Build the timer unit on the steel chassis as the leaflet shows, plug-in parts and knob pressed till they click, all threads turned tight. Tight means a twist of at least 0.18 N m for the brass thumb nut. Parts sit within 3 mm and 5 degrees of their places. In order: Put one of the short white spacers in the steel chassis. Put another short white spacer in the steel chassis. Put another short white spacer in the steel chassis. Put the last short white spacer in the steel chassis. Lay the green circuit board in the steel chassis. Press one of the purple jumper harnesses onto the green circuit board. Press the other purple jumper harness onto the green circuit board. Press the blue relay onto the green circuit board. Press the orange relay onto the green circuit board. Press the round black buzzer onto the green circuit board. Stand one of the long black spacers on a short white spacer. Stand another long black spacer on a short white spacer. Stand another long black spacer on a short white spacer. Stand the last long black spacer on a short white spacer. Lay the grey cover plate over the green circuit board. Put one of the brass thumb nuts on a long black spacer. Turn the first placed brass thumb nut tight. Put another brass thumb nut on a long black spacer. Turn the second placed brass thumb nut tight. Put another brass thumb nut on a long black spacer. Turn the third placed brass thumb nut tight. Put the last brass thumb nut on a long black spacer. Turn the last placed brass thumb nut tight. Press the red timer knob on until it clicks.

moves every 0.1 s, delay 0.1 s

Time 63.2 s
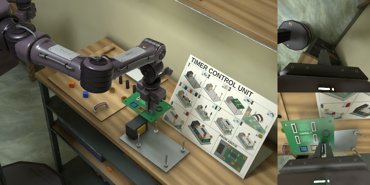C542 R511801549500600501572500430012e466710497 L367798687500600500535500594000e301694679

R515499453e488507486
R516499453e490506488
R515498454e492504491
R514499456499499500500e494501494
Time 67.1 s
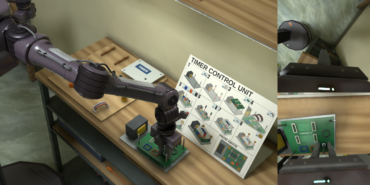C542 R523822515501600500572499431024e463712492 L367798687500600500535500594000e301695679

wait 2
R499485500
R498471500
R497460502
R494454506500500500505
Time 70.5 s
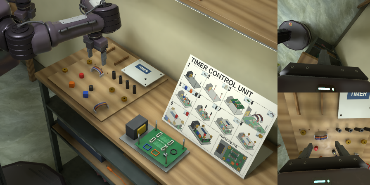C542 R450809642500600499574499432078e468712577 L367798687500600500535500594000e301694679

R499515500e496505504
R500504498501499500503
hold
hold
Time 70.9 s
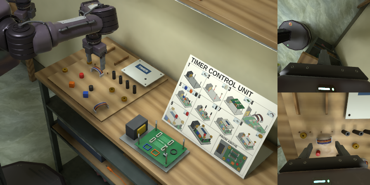C542 R449815643500600500574500433078e467714578 L367798687501600500535500594000e301694679

hold
R501499499500500500503
hold
hold
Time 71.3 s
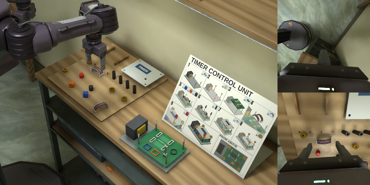C542 R450815643500600500574500433081e467714578 L367798687500600500535500594000e301694679

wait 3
R501500498
hold
R500500498
hold
hold
R500510499500501500500
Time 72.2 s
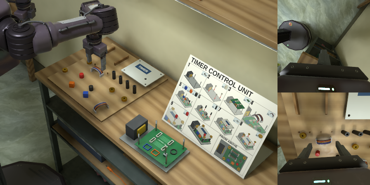C542 R450815643500600500574500433081e467714578 L367798687500600500535500594000e301694679

R500520499
R500522498
R500518499501500500460
R499510499501500500460
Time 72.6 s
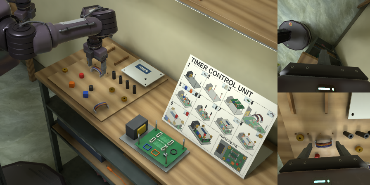C542 R450822643500600500574500432081e466718579 L367798687500600500535500594000e301694679

R499503498500500500460
R500500498
hold
R500499499
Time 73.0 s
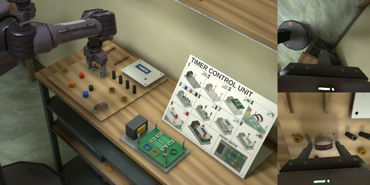C542 R450825643500600500574500432081e465720579 L367798687500600500535500594000e301694679

hold
hold
R500499499500500500460
R500499499500500500490
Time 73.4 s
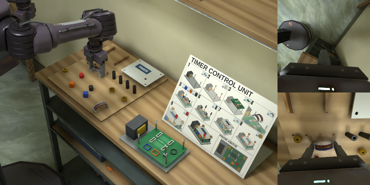C542 R450825643500600500574500432065e465720580 L367798687500600500535500594000e301694679

R500499499500500500490
R500499499500500500490
hold
R500497498
R500486498
R501473497
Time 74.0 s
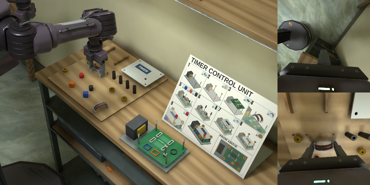C542 R450824643500600500574500432064e465719580 L367798687500600500535500594000e301694679

R504461492e508478491
R508455486e512474483 Le504500501
R515458477e515478474
R521467467500501500500e516483465
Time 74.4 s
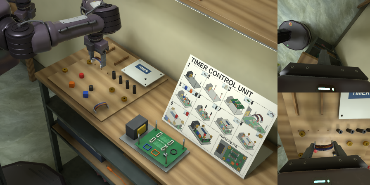C542 R454805637500600500574500432064e472708570 L367798687500600500535500594000e301694679

R526478461e515487460
R529488458
R530495456
R530498456
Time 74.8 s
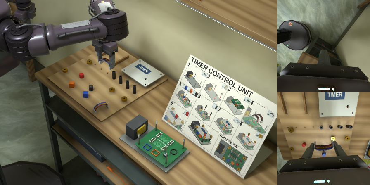C542 R466798619500600501573500432064e478704550 L367798687500600500535500594000e301695679

R530500456
R530500456e501499458
R530499457e498499462
R530499457e496502461
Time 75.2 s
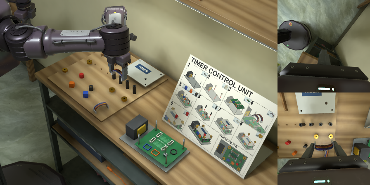C542 R478798602500600501573500432064e478705534 L367798687500600500535500594000e301694679

R529500456499501500500e494504464
R529500456e492502466
R529499457
R530499457
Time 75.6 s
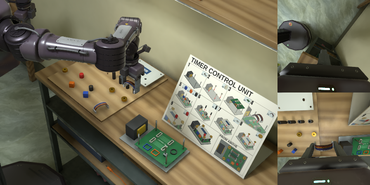C542 R493798580500600500573500431064e474706512 L367798687500600500535500594000e301694679

R530499457
R529499456
R529499456
R529500457
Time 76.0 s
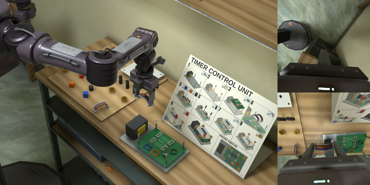C542 R505798563500600500573500431064e470709503 L367798687500600500535500594000e301694679

R529502458500501499500
R528506458
R526513461
R523521466
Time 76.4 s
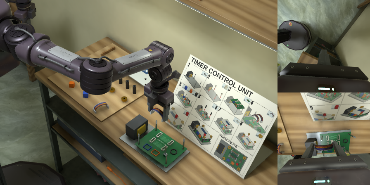C542 R518801544500600501572501431064e466711496 L367798687500600500535500594000e301694679

R515524478
R506524490
R501517497
R499510499
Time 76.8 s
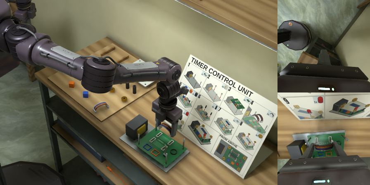C542 R524812535500600500572500431064e467711498 L367798687500600500535500594000e301694679

hold
R498500500
hold
hold
hold
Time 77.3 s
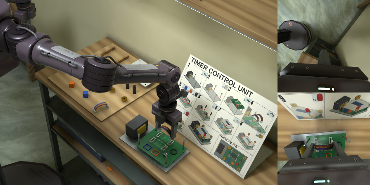C542 R524814535500600500572500431064e467711499 L367798687500600500535500594000e301694679

hold
R498498500
R498498501
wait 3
R497506500
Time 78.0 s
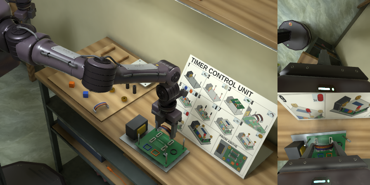C542 R524813536500600500572500431064e467711499 L367798687500600500535500594000e301694679

R497513500500501500500
R498513500
R499510500
R498508500
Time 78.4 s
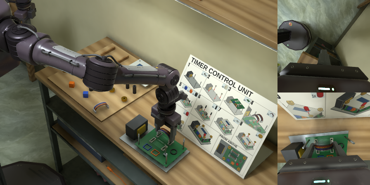C542 R523819536500600500571500430064e469712501 L367798687500600500535500594000e301694679

R498506500
R498505499
hold
hold
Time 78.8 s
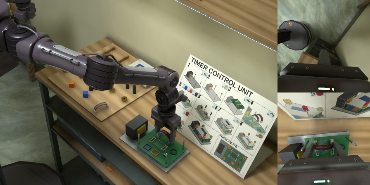C542 R523820536500600500571500430064e469712502 L367798687500600500535500594000e301694679

hold
R498497499
R498489499
R499482500
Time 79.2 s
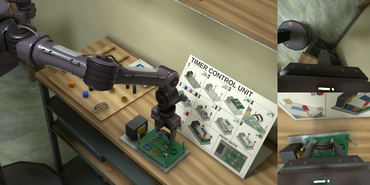C542 R523819536500600500571500430064e469712501 L367798687500600500535500594000e301695679

R498481500
R498488500
hold
R499499500
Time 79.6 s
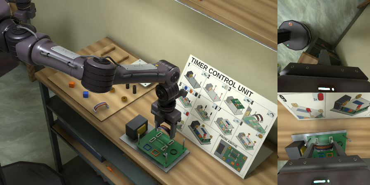C542 R523813536500600500571500430064e467711499 L367798687500600500535500594000e301694679

hold
R498500500
R498506499499500500500
R499512499
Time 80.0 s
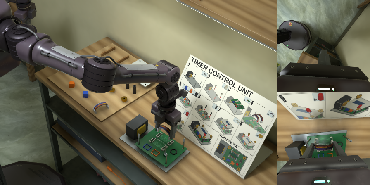C542 R523815536500600500571500430064e468711499 L367798687500600500535500594000e301694679

R499513500
R499511500
R499508500
R499506500
